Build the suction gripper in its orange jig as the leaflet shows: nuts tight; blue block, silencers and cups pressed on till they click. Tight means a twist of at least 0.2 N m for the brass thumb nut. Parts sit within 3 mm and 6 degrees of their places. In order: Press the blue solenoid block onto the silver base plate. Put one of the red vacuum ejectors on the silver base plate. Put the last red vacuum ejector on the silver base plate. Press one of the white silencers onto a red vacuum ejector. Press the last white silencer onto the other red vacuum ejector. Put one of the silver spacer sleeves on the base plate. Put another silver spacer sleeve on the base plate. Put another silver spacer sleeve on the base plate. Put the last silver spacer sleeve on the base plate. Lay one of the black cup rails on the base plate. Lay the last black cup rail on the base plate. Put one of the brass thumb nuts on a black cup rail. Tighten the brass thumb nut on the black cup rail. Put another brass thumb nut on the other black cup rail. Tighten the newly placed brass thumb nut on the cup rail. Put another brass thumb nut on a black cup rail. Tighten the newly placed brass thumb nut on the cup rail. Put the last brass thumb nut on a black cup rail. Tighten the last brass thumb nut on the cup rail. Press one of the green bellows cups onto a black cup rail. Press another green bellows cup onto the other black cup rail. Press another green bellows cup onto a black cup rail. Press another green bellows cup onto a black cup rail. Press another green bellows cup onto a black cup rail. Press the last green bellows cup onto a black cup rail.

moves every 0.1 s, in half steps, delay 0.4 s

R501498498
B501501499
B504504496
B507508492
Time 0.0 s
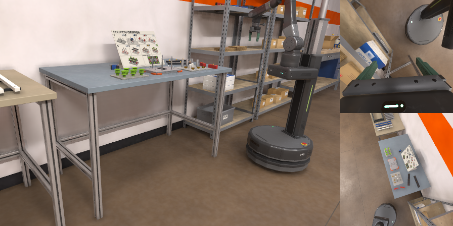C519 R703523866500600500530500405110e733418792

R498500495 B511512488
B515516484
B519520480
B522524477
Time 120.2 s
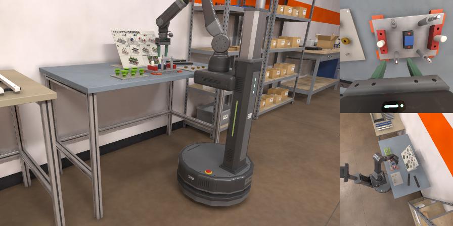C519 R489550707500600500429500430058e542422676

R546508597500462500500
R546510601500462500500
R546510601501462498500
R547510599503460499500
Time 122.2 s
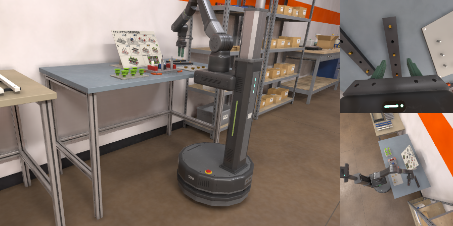C519 R527561793500600499535499406058e548440726

R501500498500500500500
hold
hold
hold
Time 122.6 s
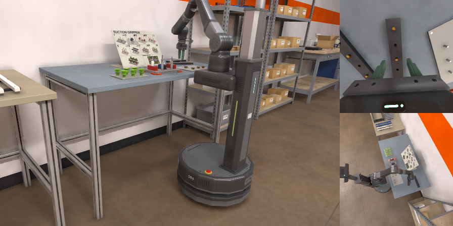C519 R528566794500600500537500407058e547443729

hold
R499498497
R498498495
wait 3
R501510498
R499522497
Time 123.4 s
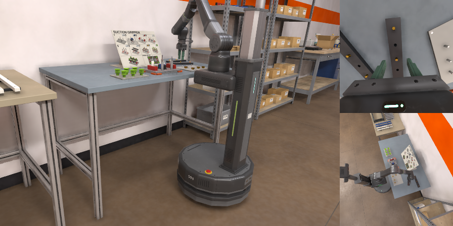C519 R527566794500600500537500407058e547443729

R499534497
R499540497
R499530497
R499516497
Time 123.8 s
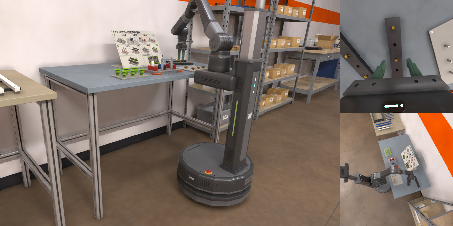C519 R527567794500600500537500407058e546444730

hold
R501500498
hold
hold
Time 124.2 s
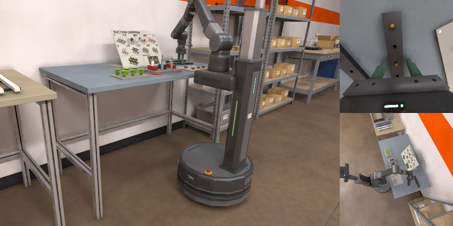C519 R527575794500600500537500407058e544448733

R501498498500502500460
R501498498500502500460
R501498498500500500460
hold
R499500497500500500460
R499500497500500500490
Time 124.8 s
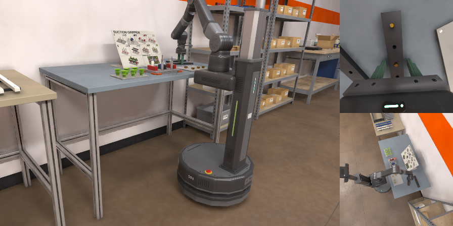C519 R527575794500600500536500407058e544448733

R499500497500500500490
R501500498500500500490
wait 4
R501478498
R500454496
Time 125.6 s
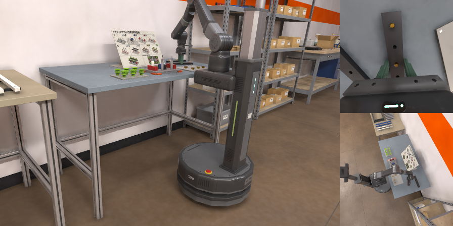C519 R527575794500600500537500407040e544448733

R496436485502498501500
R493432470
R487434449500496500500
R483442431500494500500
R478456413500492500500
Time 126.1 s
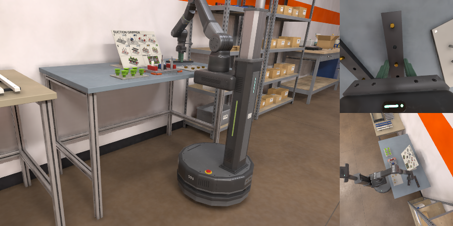C519 R527569793500600500537500407040e545446731

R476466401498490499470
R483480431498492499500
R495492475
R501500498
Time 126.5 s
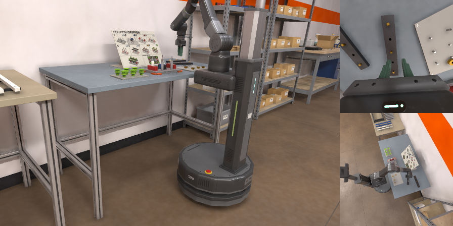C519 R524556781500600501540501408030e548435720

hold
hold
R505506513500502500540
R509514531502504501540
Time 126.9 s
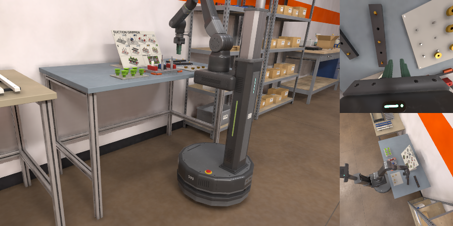C519 R521553770500600500544500410008e549430710

R516522553502506501540
R519522565500506500540
R517526560500506500530
R514528545
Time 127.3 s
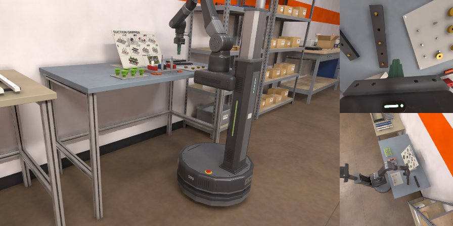C519 R521554772500600500543500410000e549430711

R510528529502504501500
R506526519
R504520511
R501514503
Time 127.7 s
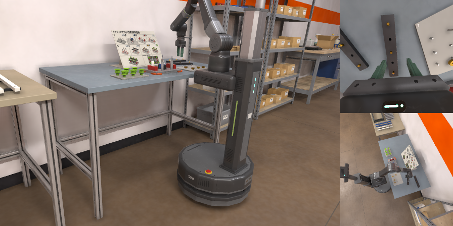C519 R525560785500600500539500408057e548436720

R500506500500500500500
hold
hold
hold
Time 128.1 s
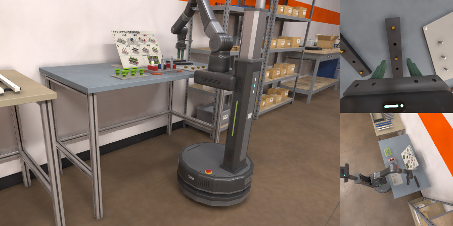C519 R526565789500600500538500408057e547441726

R501512498
R501524498
R501536498
R499538497
R500530496
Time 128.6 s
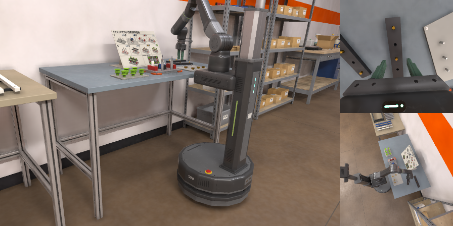C519 R526566789500600500538500408057e546441727

R501518498
R501506498
hold
hold
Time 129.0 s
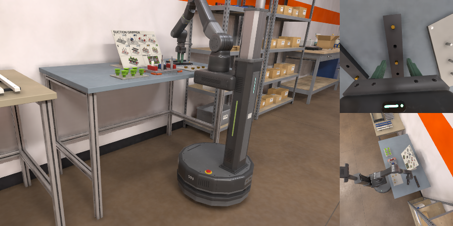C519 R526573789500600500538500408057e544445730

R501498498500500500460
R501498498500500500460
R501498498500500500460
R501498498500500500460
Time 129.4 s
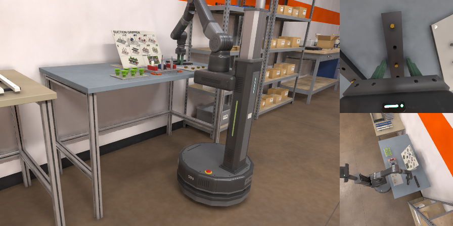C519 R526575789500600500538500408057e543446731

R501498498500500500490
R501498498500500500490
R501498498500500500490
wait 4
R501478498
R500456496
R496440485
R492434471500498500500
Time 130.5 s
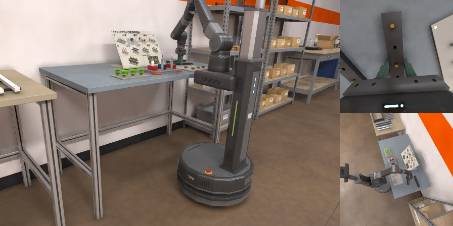C519 R526575789500600500538500408040e543446731

R488436452500494500500
R486442435500492500500
R479452416500492500500
R476460405500492500500
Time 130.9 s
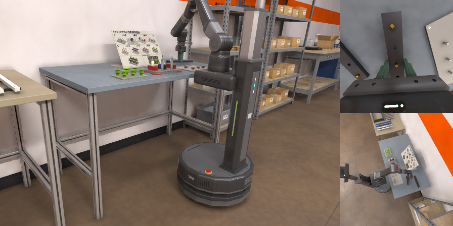C519 R526568788500600500538500408040e545442727

R477464399500490500500
R477466399500490500500
R475470398500490500500
R474472400498490499500
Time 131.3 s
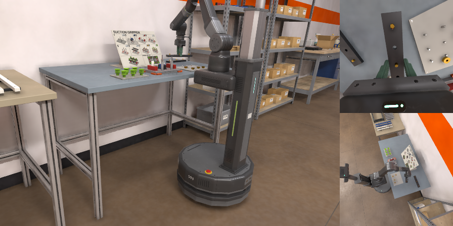C519 R522556775500600500543500410040e548432714

R476472401498490499500
R476476401499490502500
R477482399499490502500
R477488399500490500500
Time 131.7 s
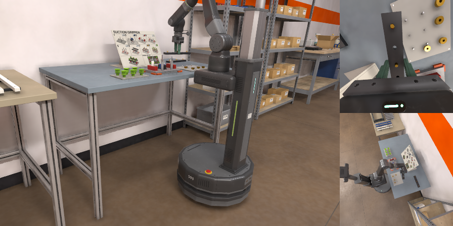C519 R517549753500600501549501413040e551424698

R477492399500490500500
R474496400497490501500
R474496400497490501500
R476496401500490500500
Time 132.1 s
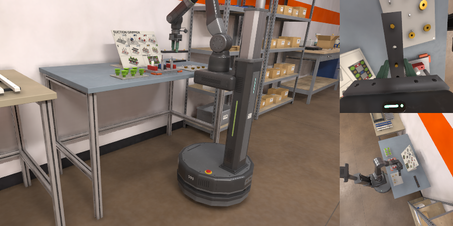C519 R511545732500600501555500417040e555419684

R477498406500490500500
R477498412497490501500
R480498423497492501500
R486498435499494502500
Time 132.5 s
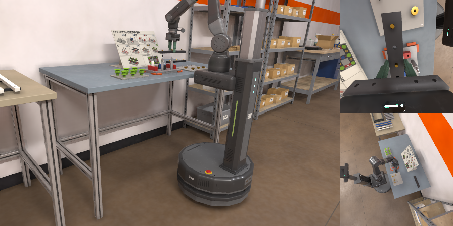C519 R506544710500600500562500421040e557417674

R487498449500496500500
R490498462498496499500
R492498476
R496498485499498502500
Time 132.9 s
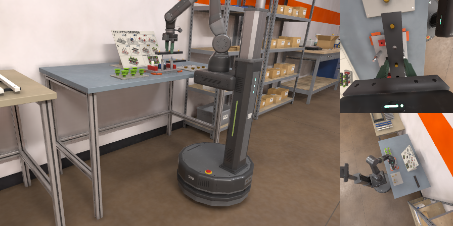C519 R501544691500600500567500426040e558416668

R498498490
hold
R500502500
R502504501
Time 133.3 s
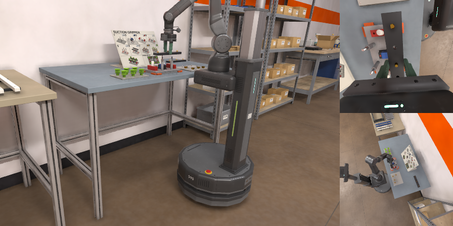C519 R499544682501600500569500428040e558416665

R502504501
R502502501
R502502501
hold
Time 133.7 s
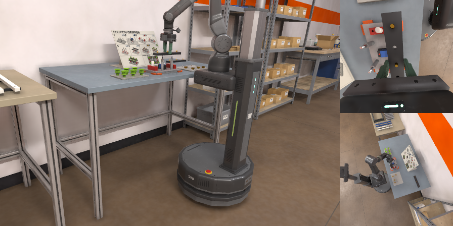C519 R498544681500600500569500428040e558416665

hold
hold
hold
hold
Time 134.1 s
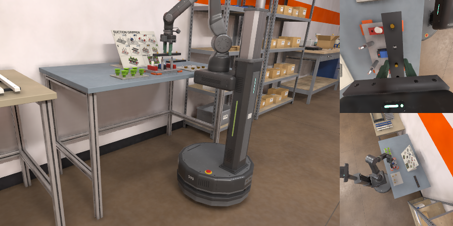C519 R498546681500600500569500428040e557417665

R504498502
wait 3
R500498500
R499502502
R501508503
R502510501
R503508499
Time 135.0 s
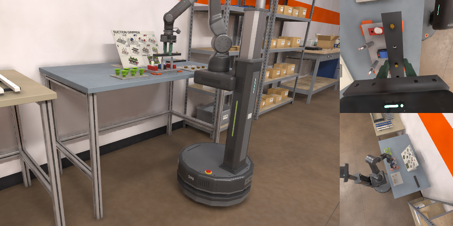C519 R498546681500600500569500428040e557417665

R503508499
R502508501
R502508501
R502508501
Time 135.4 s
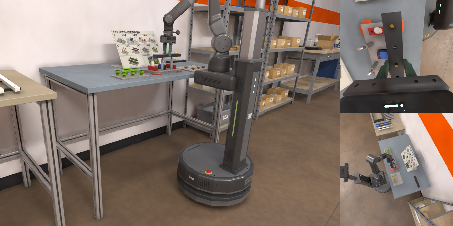C519 R498548681500600500569500428040e555417665

R502510501
R502510501
R502508501
R503508499
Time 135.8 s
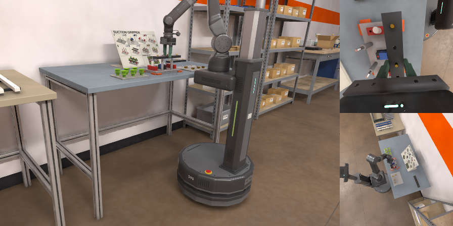C519 R498550681500600500569500428040e553418665

R503508499
R502508501
R502508501
R502504501
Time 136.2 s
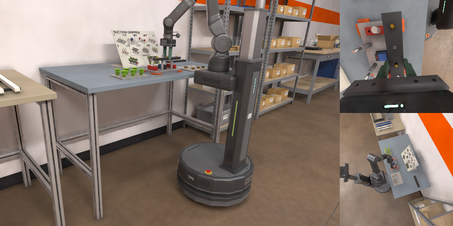C519 R498553681500600500569500428040e550419665

hold
hold
R502500501500500500518
hold
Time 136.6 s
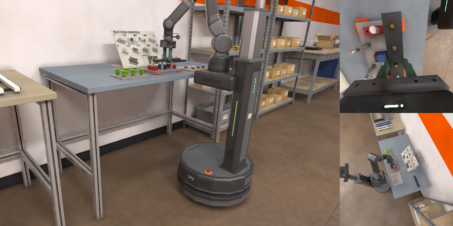C519 R498555681500600500569500428040e548420665

hold
hold
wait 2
R502496501
R502478501
